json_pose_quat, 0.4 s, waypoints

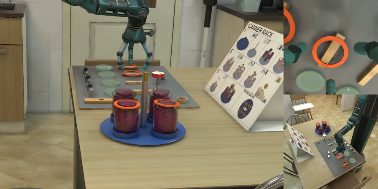R 474 110 58, 0 0 -100, -19 -98 0, 84, tips 0 -50 152, 44 25 152, -43 25 152. Base. Camera -175 -1592 509, 36 88 -30, 93 -36 5
{"arm": {"position": [0.474, 0.110, 0.058], "rotation": [0.002, 0.996, -0.094, -0.001], "gripper": 0.084, "thumb": [0.000, -0.050, 0.152], "index": [0.044, 0.025, 0.152], "middle": [-0.043, 0.025, 0.152]}, "base": [0.000, 0.000, 0.000]}

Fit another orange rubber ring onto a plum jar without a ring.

{"arm": {"position": [0.474, 0.110, 0.027], "rotation": [0.001, 0.996, -0.094, 0.000], "thumb": [0.000, -0.049, 0.152], "index": [0.043, 0.025, 0.152], "middle": [-0.044, 0.025, 0.152]}}
